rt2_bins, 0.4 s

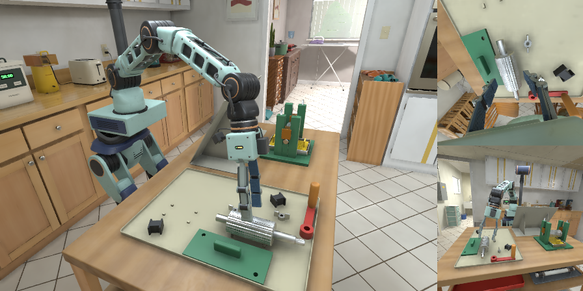R 692 -342 87, 20 -24 -95, 0 97 -25, 71. Base. Camera 824 -807 487, -38 81 -44, 91 41 -3

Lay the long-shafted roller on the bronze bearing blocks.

0 130 120 97 128 128 128 123 128 128 128
